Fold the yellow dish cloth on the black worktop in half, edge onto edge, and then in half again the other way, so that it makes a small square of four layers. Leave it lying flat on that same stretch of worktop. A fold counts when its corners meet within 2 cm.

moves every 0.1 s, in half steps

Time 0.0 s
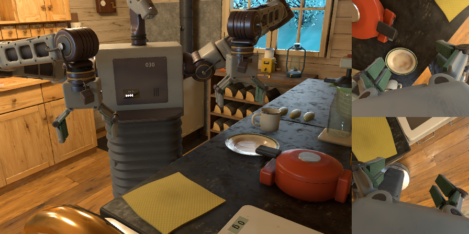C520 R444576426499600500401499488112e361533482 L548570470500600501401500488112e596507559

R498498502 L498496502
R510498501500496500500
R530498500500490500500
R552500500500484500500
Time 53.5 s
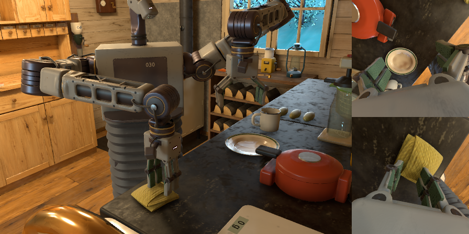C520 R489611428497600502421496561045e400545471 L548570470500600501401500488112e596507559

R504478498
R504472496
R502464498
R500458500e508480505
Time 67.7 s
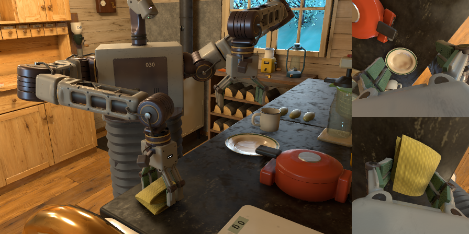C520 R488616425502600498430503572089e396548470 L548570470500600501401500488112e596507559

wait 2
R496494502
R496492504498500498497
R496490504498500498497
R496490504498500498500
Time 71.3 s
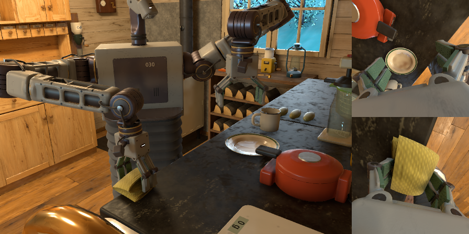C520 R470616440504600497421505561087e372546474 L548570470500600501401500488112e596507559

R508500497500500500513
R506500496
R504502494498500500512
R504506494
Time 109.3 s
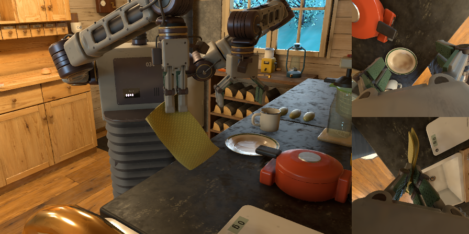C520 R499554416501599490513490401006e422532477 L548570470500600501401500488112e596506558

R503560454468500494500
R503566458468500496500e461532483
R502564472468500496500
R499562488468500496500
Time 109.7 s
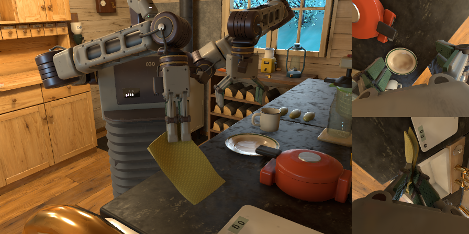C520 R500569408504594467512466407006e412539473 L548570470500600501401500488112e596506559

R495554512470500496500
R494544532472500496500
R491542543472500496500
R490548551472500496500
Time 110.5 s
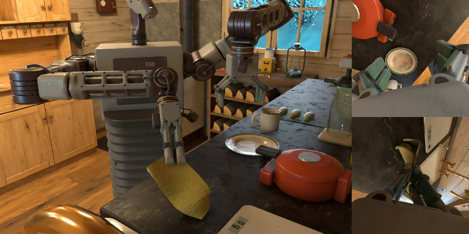C520 R497594429510568427508427433006e391550470 L548570470500600501401500488112e596507559

R489558571464502497500
R489554565464500497500
R492550560464500497500e524520498 Le498498496
R493538550464500496500e532518496
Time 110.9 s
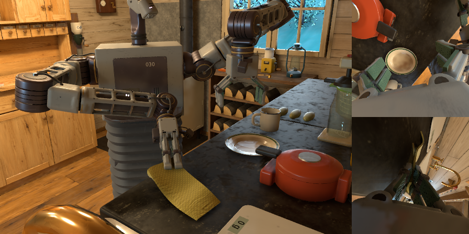C520 R496606443512545411506411455006e393556470 L548570470500600501401500488112e596506558

R493526538466502496500e534518498 Le496496494
R494514524478500496500
R497504508490500499500
R498496502
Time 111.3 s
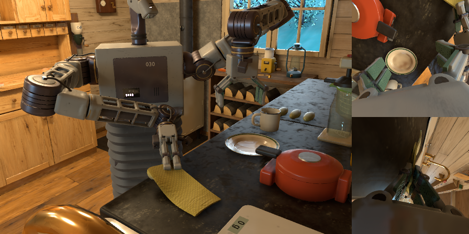C520 R495610447512532406504405468006e398558470 L548570470500600501401500488112e596506558

hold
hold
hold
R498496500
R498496498
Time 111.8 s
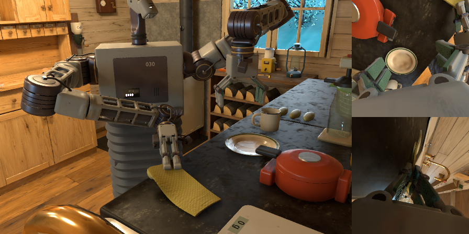C520 R495609447512532406504405468006e398558470 L548570470500600501401500488112e596506558

hold
hold
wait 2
R498496502498500500516
R498496504496500500500
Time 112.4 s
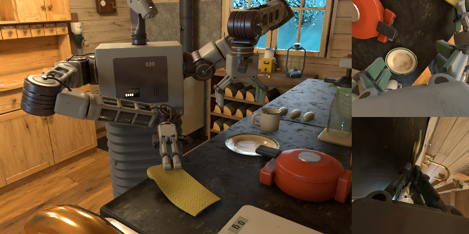C520 R495609447512532406504405468012e398558470 L548570470500600501401500488112e596506558

R497494508494500500500
R497494512
R497494510498500498500
hold
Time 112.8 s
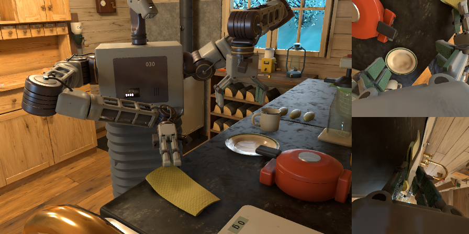C520 R495609448512530405503404471022e399558470 L548570470500600501401500488112e596506558

hold
hold
R497496508
R497496512498500500478
R497496510
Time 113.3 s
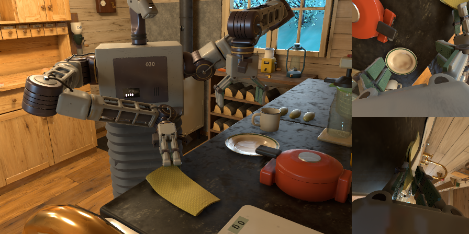C520 R495608450513529405503404471012e399558470 L548570470500600501401500488112e596506558

hold
hold
R498494500502500500500
R498480498504500500500
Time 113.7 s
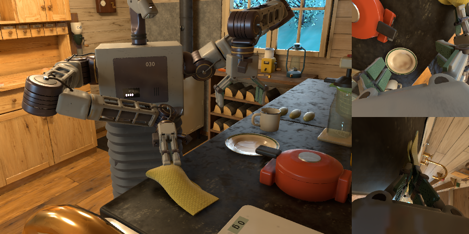C520 R495608449512530405503405470004e399558470 L548570470500600501401500488112e596506558

R498468498506500500500
R498476500
R498490500502500500500
R498498502
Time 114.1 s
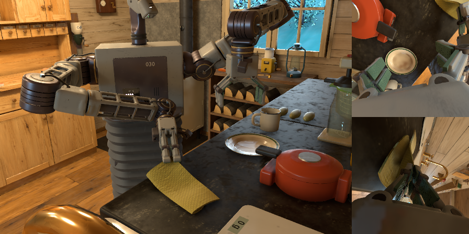C520 R495604449512532406504405468003e397556470 L548570470500600501401500488112e596506558

hold
hold
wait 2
R498482498506500500500
R498464494512500503500e488476501
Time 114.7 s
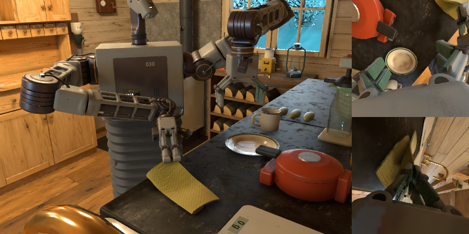C520 R495603449512534407504406466003e397556470 L548570470500600501401500488112e596506558

R499448488514500503500
R501438484516500501500
R501430480518500501500
R500422476516500501500
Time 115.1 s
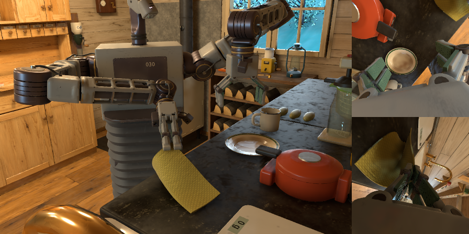C520 R495591445511546412506411455003e393550470 L548570470500600501401500488112e596506558

R502418470516500501500
R502418466518500501500e492466505
R503420462518500501500
R503420458518498501500
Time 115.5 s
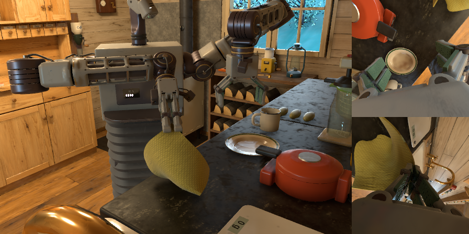C520 R496573437510557419507418443003e391543471 L548570470500600501401500488112e596506559

R503424454518498501500
R505430450516500501500
R506434444516500501500
R506440440516500501500
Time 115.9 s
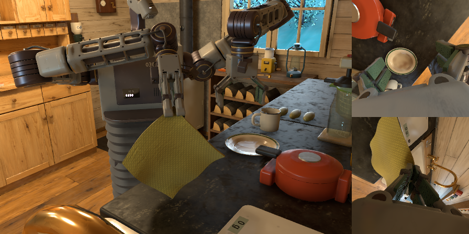C520 R498558425510569428509427432003e394538472 L548570470500600501401500488112e596506559

R504446438516500501500
R504454440516500501500e540478505
R504464444514500501500
R503472450514500501500
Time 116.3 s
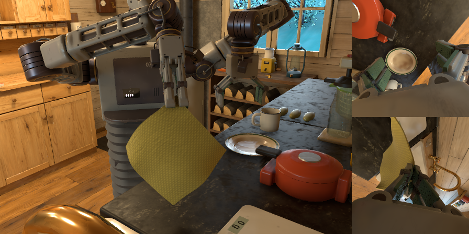C520 R500549411508578438509437423003e402533473 L548570470500600501401500488112e596506559

R503482460512500501500
R502484470510500501500
R499490484
hold
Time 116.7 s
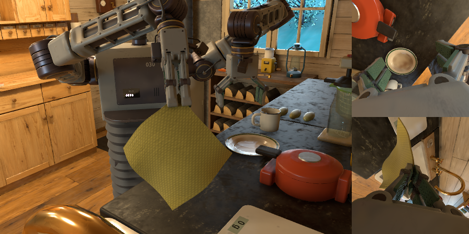C520 R501546404508583444510444418003e409532474 L548570470500600501401500488112e596506559

R496498504500500500500
hold
hold
hold
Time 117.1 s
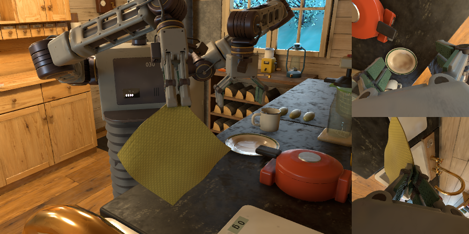C520 R500546404508583444510444418003e409532474 L548570470500600501401500488112e596506559

R498496502
hold
hold
hold
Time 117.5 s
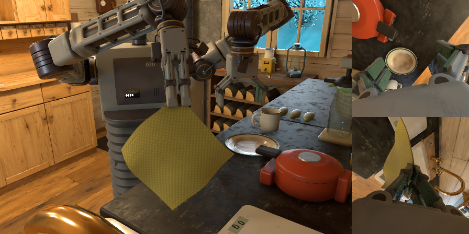C520 R501546404507583444510444418003e409532474 L548570470500600501401500488112e596506559

hold
hold
hold
hold
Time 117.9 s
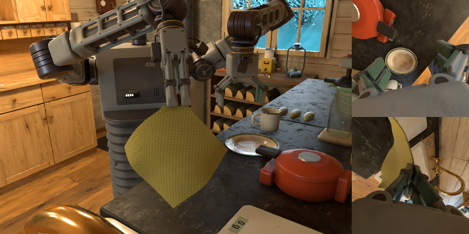C520 R501546404507583444510444418003e409532474 L548570470500600501401500488112e596506559

hold
hold
hold
hold
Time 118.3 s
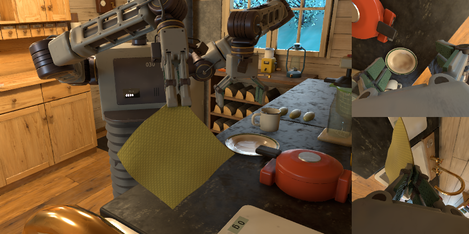C520 R501546404507583444510444418003e409532474 L548570470500600501401500488112e596506559

hold
hold
hold
hold
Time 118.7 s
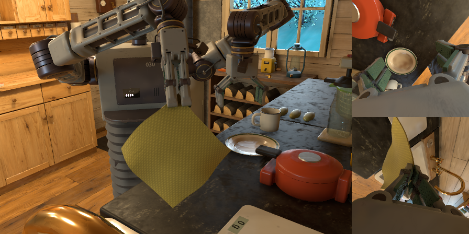C520 R501546404507583444510444418003e409532474 L548570470500600501401500488112e596506559

hold
hold
hold
hold
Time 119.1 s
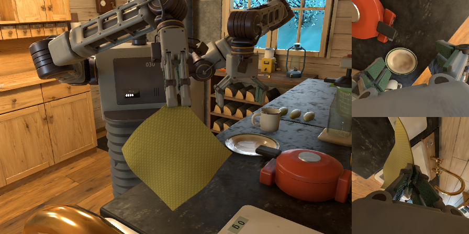C520 R501546404507583444510444418003e409532474 L548570470500600501401500488112e596506559

hold
hold
hold
hold
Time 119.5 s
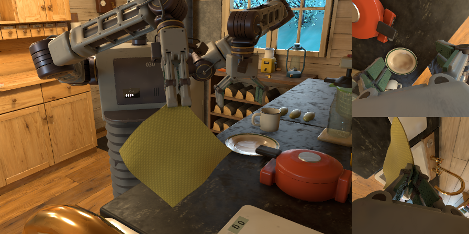C520 R501546404507583444510444418003e409532474 L548570470500600501401500488112e596506559

hold
hold
hold
hold
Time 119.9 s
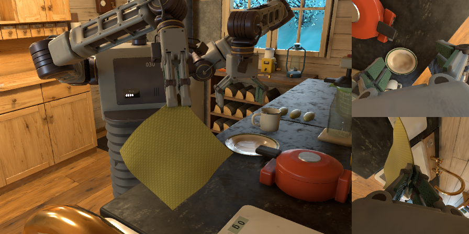C520 R501546404507583444510444418003e409532474 L548570470500600501401500488112e596506559

hold
hold
hold
hold
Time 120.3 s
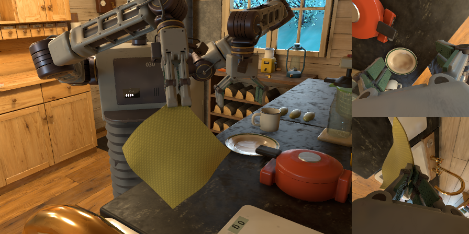C520 R501546404507583444510444418003e409532474 L548570470500600501401500488112e596506559

hold
hold
hold
hold
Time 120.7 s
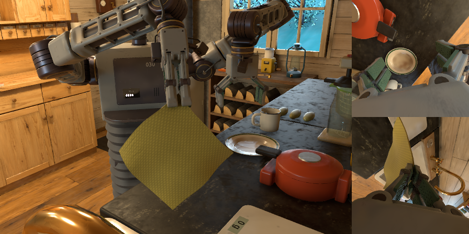C520 R501546404507583444510444418003e409532474 L548570470500600501401500488112e596506559

hold
hold
hold
hold
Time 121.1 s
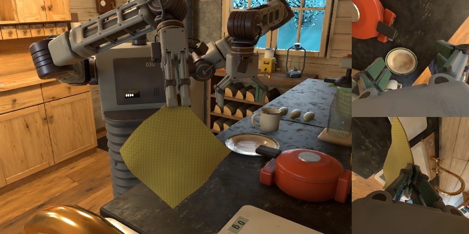C520 R501546404507583444510444418003e409532474 L548570470500600501401500488112e596506559

hold
hold
hold
hold
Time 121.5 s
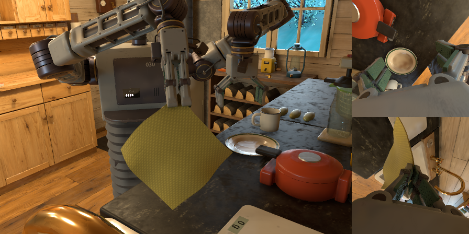C520 R501546404507583444510444418003e409532474 L548570470500600501401500488112e596506559

hold
R499502490
R500510478
R502518468498500500500
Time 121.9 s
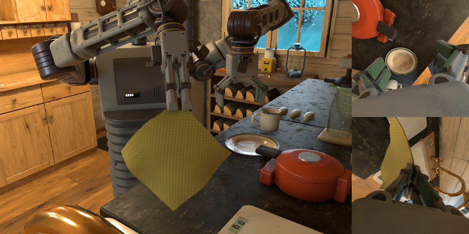C520 R501548400507583444510444418003e410533474 L548570470500600501401500488112e596506559

R503524464496500500500
R502528470496500500500
R499530484494500500500
R495536510494500500500
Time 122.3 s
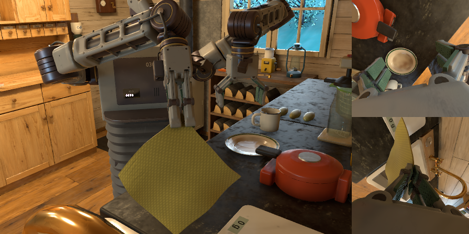C520 R502555395507581441510441420003e412536473 L548570470500600501401500488112e596506559

R492544535494500500500e463520491
R490550553492500497500
R490556563492500497500
R490554561494500500500
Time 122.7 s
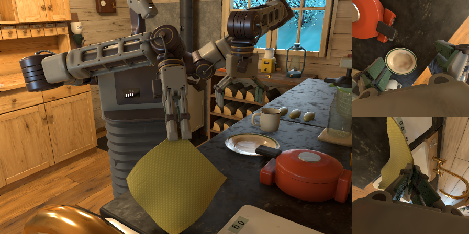C520 R500567407509577436509436424003e401541471 L548570470500600501401500488112e596506559

R492546552494500500500
R493540546494500500500
R491538545494500500500
R491540545494500500500
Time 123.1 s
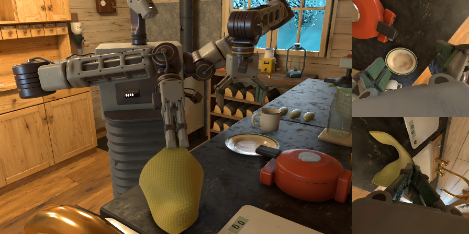C520 R499577417509573432509432427003e395546470 L548570470500600501401500488112e596506559

R491540543492500499500
R493540546492500499500e490512499
R493540546492500499500
R493540546492500499500
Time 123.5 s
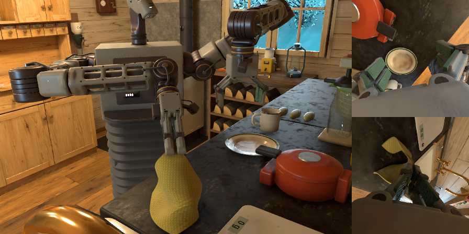C520 R498586426510568428509427432003e391549470 L548570470500600501401500488112e596506559

R493540544492500499500
R493540544490500499500
R491540545490502499500
R491540543490502499500
